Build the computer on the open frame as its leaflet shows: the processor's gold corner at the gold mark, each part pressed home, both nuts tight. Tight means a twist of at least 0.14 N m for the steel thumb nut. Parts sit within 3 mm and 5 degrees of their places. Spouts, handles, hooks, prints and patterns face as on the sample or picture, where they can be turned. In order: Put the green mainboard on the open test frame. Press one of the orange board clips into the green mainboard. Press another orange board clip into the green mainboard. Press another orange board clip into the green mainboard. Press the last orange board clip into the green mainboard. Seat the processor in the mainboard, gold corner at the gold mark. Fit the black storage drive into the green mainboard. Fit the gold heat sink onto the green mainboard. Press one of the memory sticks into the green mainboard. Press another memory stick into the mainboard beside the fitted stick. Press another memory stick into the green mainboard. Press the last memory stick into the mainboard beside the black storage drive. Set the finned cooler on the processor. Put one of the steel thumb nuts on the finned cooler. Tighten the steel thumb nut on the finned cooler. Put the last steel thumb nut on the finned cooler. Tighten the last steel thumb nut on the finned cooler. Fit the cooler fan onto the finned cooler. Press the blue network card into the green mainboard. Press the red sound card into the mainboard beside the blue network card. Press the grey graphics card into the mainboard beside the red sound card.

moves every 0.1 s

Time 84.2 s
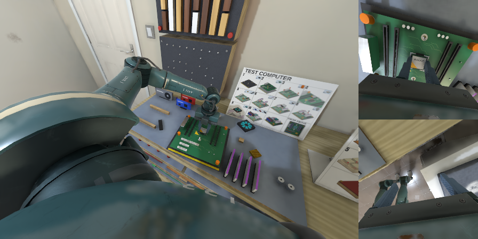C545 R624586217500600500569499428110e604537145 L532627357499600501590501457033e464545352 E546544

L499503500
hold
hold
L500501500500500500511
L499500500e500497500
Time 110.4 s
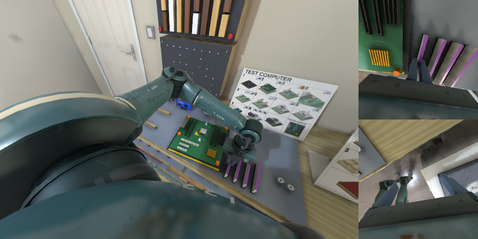C545 R624587217500600500569499428110e604537145 L556630312500600501585500448006e494551345 E546544

hold
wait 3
L500495500
L499488501
L497478503
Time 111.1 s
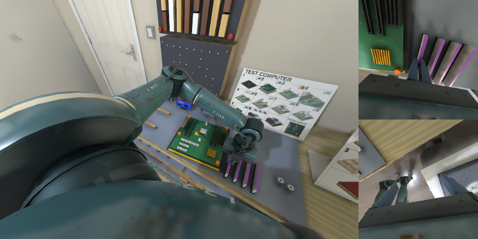C545 R624587217500600500569499428110e604537145 L556627312500600501585500448006e493550345 E546544

L494471507
L486472518500499500500
L477478529
L471487536500498501500
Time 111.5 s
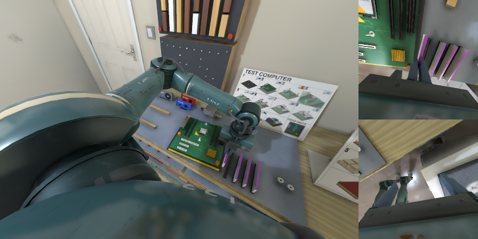C545 R624587217500600500569500428110e604537145 L550616319501600501586500448006e484544349 E546544

L469494540500497501500e458491509
L468498540500497500500
L467499541500497500500
L467501542
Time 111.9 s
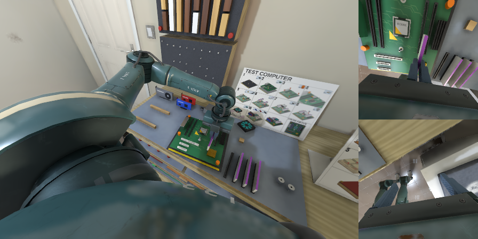C545 R624586217500600500569500428110e604537145 L536613336500600500588500452006e465541352 E546544

L467503542500498501500
L468504541500497500500
L468506540500497500500
L471507536501498500500e477498496
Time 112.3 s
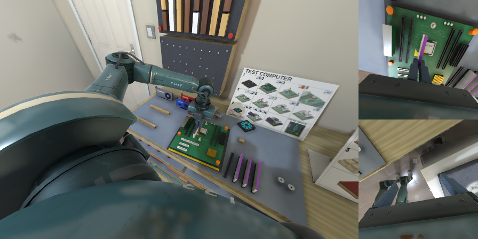C545 R624586217500600500569500428110e604537145 L522615354500600500589500455006e450541351 E546544

L476507530501498500500
L484504522
L489504513
L496501506
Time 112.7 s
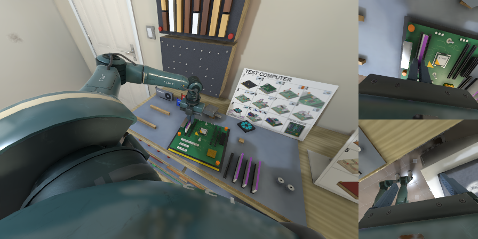C545 R624587217500600500569499428110e604537145 L514618364500600501590500457006e444542349 E546544

L499500502
hold
hold
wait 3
L500504500
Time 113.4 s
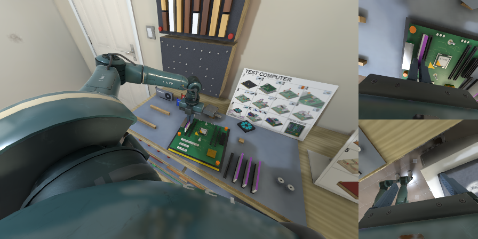C545 R624587217500600500569499428110e604537145 L514618365500600501590500457006e444542349 E546544

L500508500
L500510500
L500511499
L499512499
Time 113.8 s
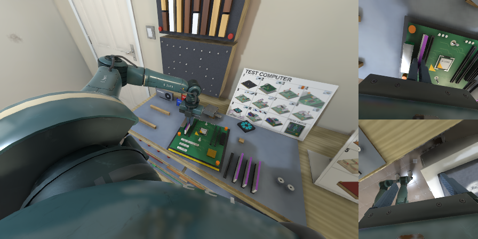C545 R624587217500600500569499428110e604537145 L514623365500600501590500457006e445543350 E546544

L499511499500499501500
L499513499499499501500
L498516499
hold
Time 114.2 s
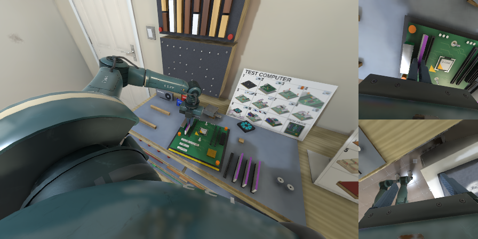C545 R624587217500600500569500428110e604537145 L514624365500600501591501458006e446544350 E546544

hold
hold
hold
L499506499
L500501500500500500510
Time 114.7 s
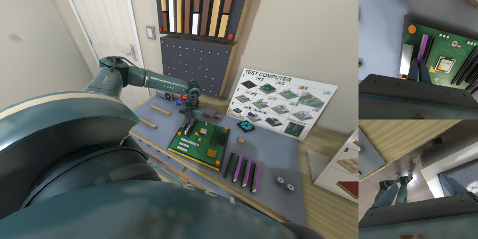C545 R624587217500600500569500428110e604537145 L514624365500600501591501458006e446544350 E546544

L500500500500500500507
hold
hold
hold
hold
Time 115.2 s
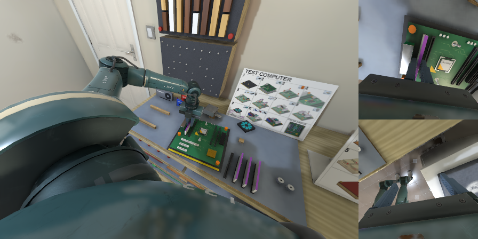C545 R624587217500600500569499428110e604537145 L514624365500600501591501458013e445544350 E546544

L500497500
L500493500
L500487500
L500484500
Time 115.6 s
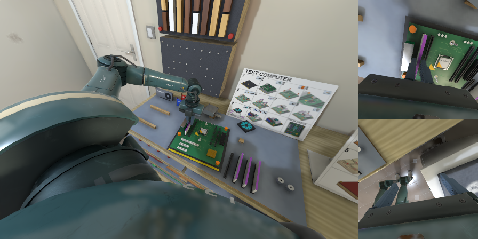C545 R624587217500600500569499428110e604537145 L514620365500600501591501458013e445543349 E546544

L500486500
L500492500
L500497500
hold
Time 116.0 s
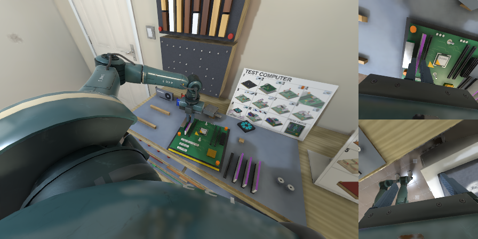C545 R624587217500600500569499428110e604537145 L514617365500600501591501458013e444542349 E546544

hold
L500500500499500500487
hold
hold
hold
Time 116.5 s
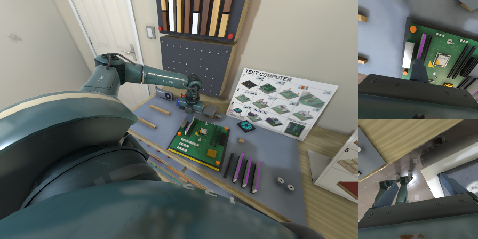C545 R624587217500600500569499428110e604537145 L514617365500600500591500458000e444542349 E546544

hold
L500503500
L500507500
L500509500
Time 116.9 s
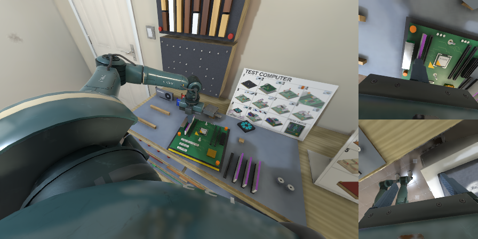C545 R624587217500600500569499428110e604537145 L514619365500600500591500458000e444542349 E546544

L499510499500500501500
L498510499
L498512499
hold
L498513499
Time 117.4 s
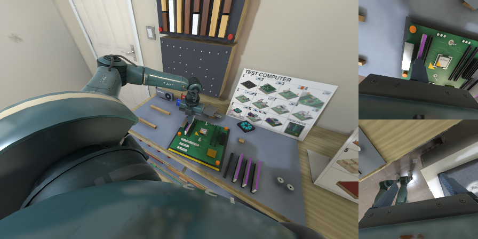C545 R624587217500600500569500428110e604537145 L514619365500600501591501458000e445543350 E546544

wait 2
L497515498
L497518498
L496521498
L496523497498500502500
L496524497
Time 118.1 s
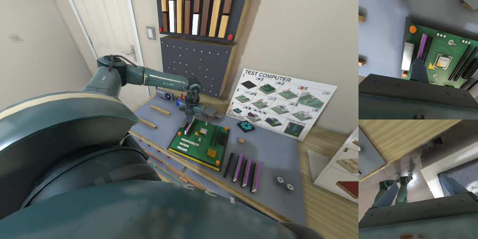C544 R624587217501600500569500428110e605537146 L514620366500600501591501458000e445543351 E546544

hold
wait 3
L496520498
L497516498499500501500
L498508499
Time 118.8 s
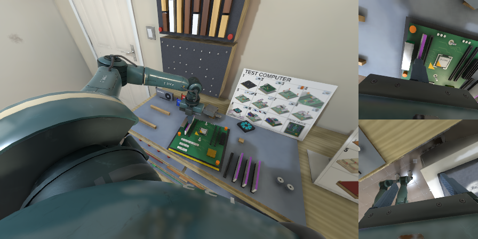C545 R624587217500600500569500428110e604537145 L514619365499600501591501458000e445543350 E546544

L499499499499500500500
L500495500
L501491501
hold
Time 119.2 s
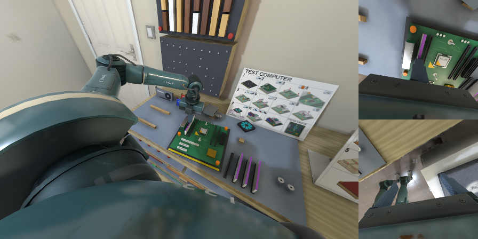C545 R624586217500600500569499428110e604537145 L514617365499600500591501458000e444542349 E546544

L500498500
hold
hold
L501496499
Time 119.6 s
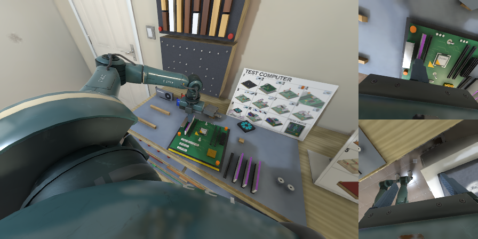C545 R624587217500600500569499428110e604537145 L514617365499600500591501458000e444542349 E546544

L503493496500500500526e502495501
L510495489e506494502
L518499480500501500500
L525502471500502500500
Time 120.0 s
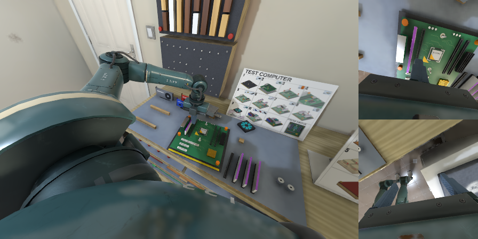C545 R624587217500600500569499428110e604537145 L519615358499600500590501457002e447541350 E546544

L530504464500502500500
L534504461500503500500
L535504460
L534504460500502499500
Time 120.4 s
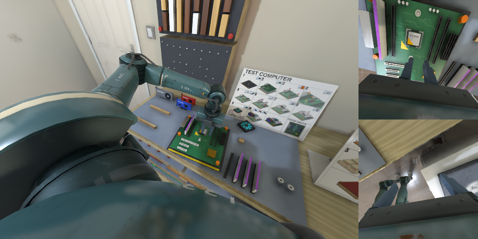C545 R624587217500600500569499428110e604537145 L534617341499600500589501454026e461542352 E546544

L534504460500503499500e540500499
L535503460500503500500
L536503459500502500500
L535503459500502500500
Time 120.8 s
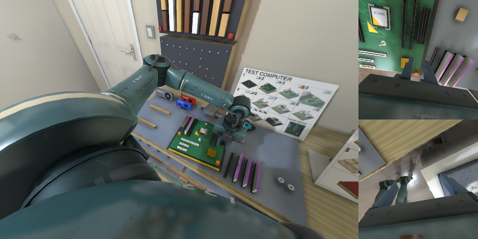C545 R624586217500600500569499428110e604537145 L550617324500600501587501451026e480543350 E546544

L533504461500503500500
L531503465
L527503470499502499500
L518502479
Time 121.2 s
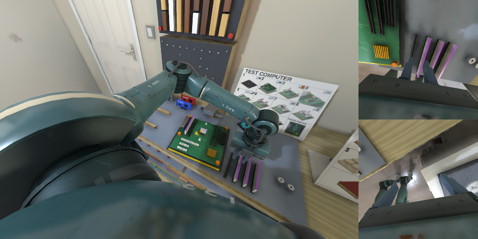C545 R624586217500600500569499428110e604537145 L562619309500600500585500448026e497545344 E546544

L510501487
L505500494
hold
hold
hold
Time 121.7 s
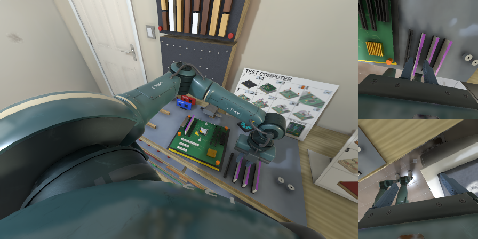C545 R624586217500600500569499428110e604537145 L564619307500600500585500448026e501546342 E546544

hold
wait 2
L500506500
L499512500
L499517500
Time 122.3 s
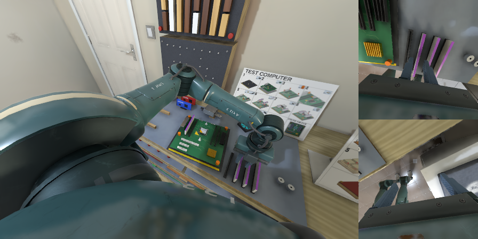C545 R624586217500600500569499428110e604537145 L564621307500600500585500447026e501547342 E546544

L500519501
L500518500
L500513500
L500507500
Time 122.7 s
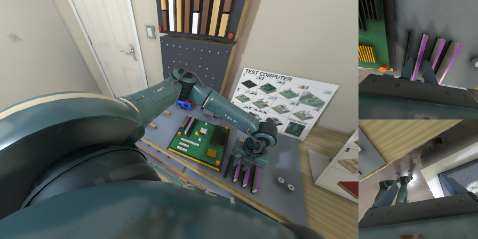C545 R624586217500600500569499428110e604537145 L564629307500600500585500447026e501551341 E546544

hold
hold
L500500500500500500474
hold
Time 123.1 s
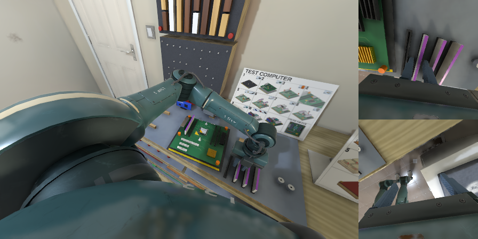C545 R624586217500600500569499428110e604537145 L564629307500600500585500447020e502551341 E546544

hold
hold
hold
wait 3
L500495500
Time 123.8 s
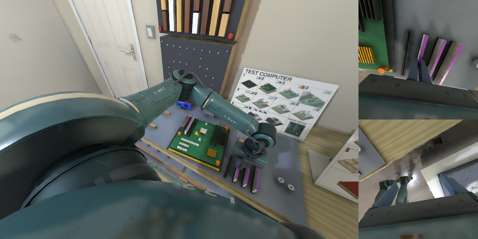C545 R624586217500600500569499428110e604537145 L564629307500600500585500447006e502551341 E546544

L499489500
L497480504
L493476509
L485479518500499500500
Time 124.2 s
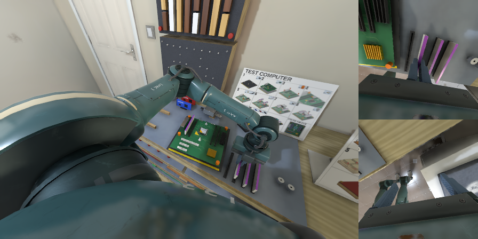C545 R624586217500600500569500428110e604537145 L562622309500600500585500448006e499547343 E546544

L477487527
L472492535500498500500e465490514
L469495539500497500500
L468496540500497500500
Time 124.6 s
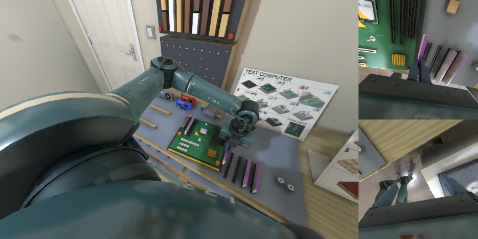C545 R624587217500600500569500428110e604537145 L551618323501600500587499450006e484544349 E546544

L467496540500498501500
L468496540500498501500
L468496540500497501500
L468496540500497500500
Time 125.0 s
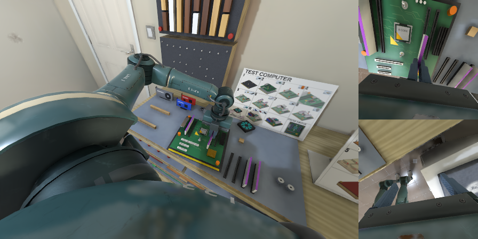C545 R624587217500600500569500428110e604537145 L537616340500600500589500454006e466542352 E546544

L469495539500498500500
L470495538500498500500e470494498
L472497536501498500500
L478501528501498500500
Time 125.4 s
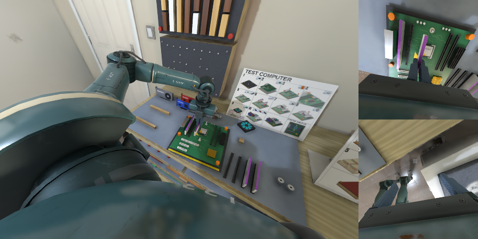C545 R624587217500600500569500428110e604537145 L523614357500600500590500456006e452541351 E546544

L484506520
L491510511
L497511504
L500507500
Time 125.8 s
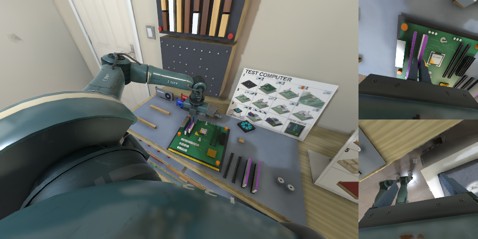C545 R624587217500600500569499428110e604537145 L519618362500600500590500457006e448542350 E546544

hold
hold
hold
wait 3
L500503500
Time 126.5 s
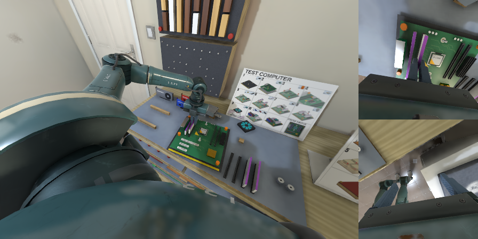C545 R624587217500600500569499428110e604537145 L519618362500600500590500457006e449542350 E546544

L500508500
L500511500
L500511500
L500511500
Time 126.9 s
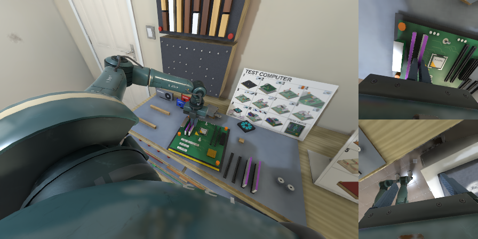C545 R624587217500600500569499428110e604537145 L519623362500600500590500457006e449544350 E546544

L499511500499500501500
L498513499
L498515499
L498515499
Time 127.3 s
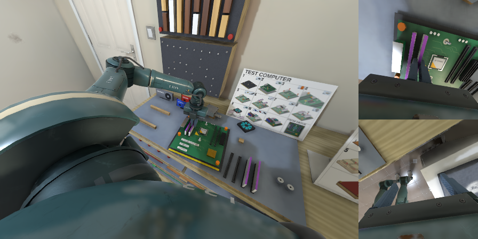C545 R624587217500600500569500428110e604537145 L519624363500600500590501457006e450544351 E546544

hold
hold
L499506499
L500501500500500500510
L500500500500500500507
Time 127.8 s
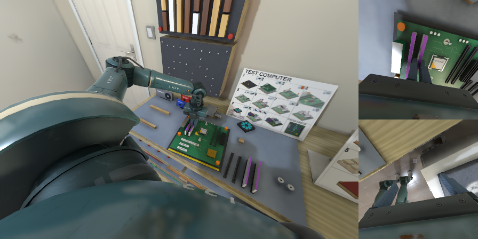C545 R624587217500600500569499428110e604537145 L519624362500600500590501457011e450544350 E546544

hold
hold
hold
hold
L500496500
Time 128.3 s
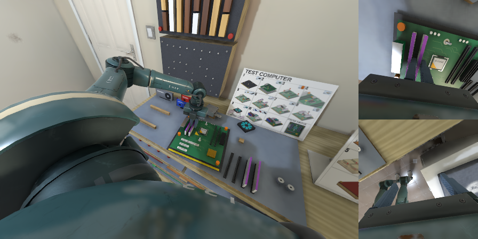C545 R624587217500600500569499428110e604537145 L519624362500600500590501457013e450544350 E546544

L500492500
L500487500
L500485500
L500487500500499500500
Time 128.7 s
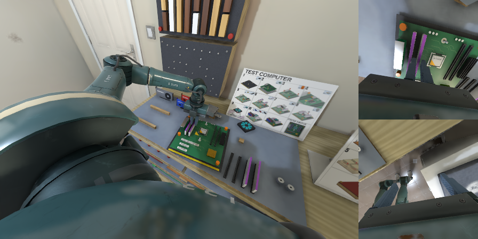C545 R624587217500600500569499428110e604537145 L519619362500600500590500457013e449543350 E546544

L500492500
L500497500
hold
L500500500500500500487
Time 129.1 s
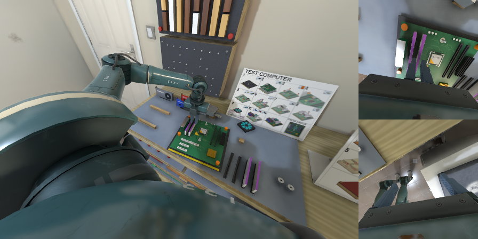C545 R624587217500600500569499428110e604537145 L519617362500600500591500458013e448542350 E546544

hold
hold
hold
hold
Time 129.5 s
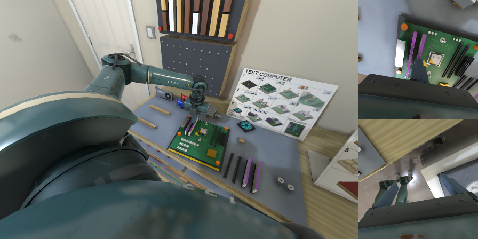C545 R624587217500600500569499428110e604537145 L519617362500600500591500458000e448542350 E546544

L500503500
L499507500
L499510499
L499510499
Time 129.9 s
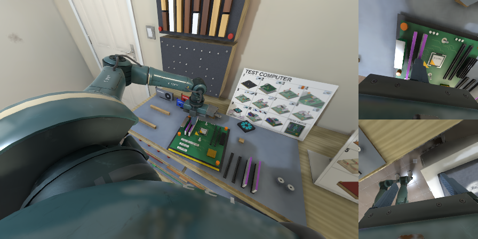C545 R624587217500600500569499428110e604537145 L519619362500600500591500458000e449543350 E546544

L499509499
L499512499499500501500
L498513499
hold
hold
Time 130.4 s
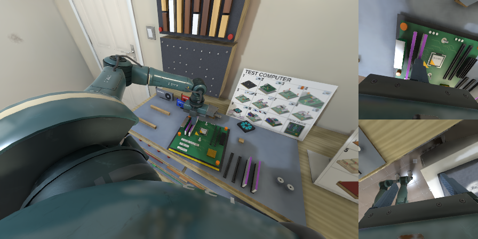C545 R624587217500600500569500428110e604537145 L519619363500600501591500458000e449543351 E546544

hold
L498515499
L497518499
L497521498
L496523498499500502500e506504501
L496524498
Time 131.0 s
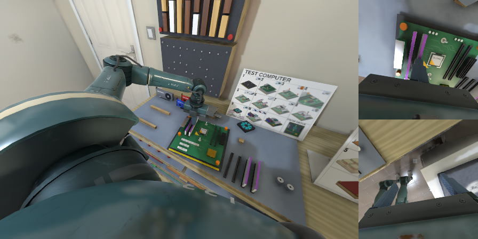C544 R624587217501600500569500428110e605537146 L519620363500600501591500458000e449543351 E546544

hold
hold
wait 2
L496520499
L496516499
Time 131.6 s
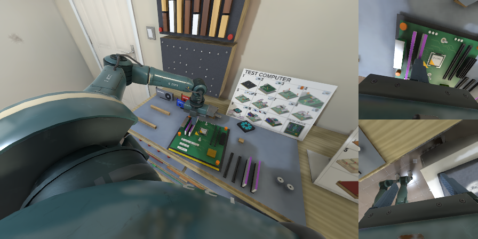C545 R624587217500600500569500428110e605537146 L519619363500600501591500458000e450543351 E546544

L497507500499500501500
L498499500
L499495501500500500500
L501492501
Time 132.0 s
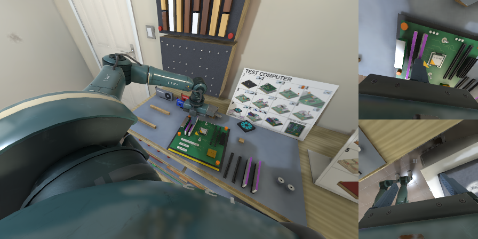C545 R624586217500600500569499428110e604537144 L518618362499600500591501458000e449542350 E546544

L501493500
L501497500
hold
hold
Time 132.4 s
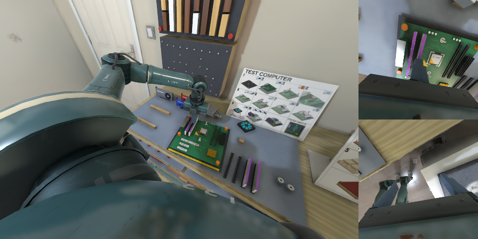C545 R624586217500600500569499428110e604537145 L519617362500600501591500458000e448542350 E546544

L501497499
L503493497500500500526
L508494491
L514499483500501500500
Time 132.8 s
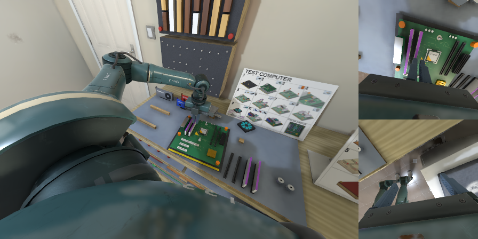C545 R624587217500600500569499428110e604537145 L521615360500600501591500458011e449541350 E546544

L522503475500502500500
L528504468500502500500
L531503464500502500500e532499503
L532503463500502500500
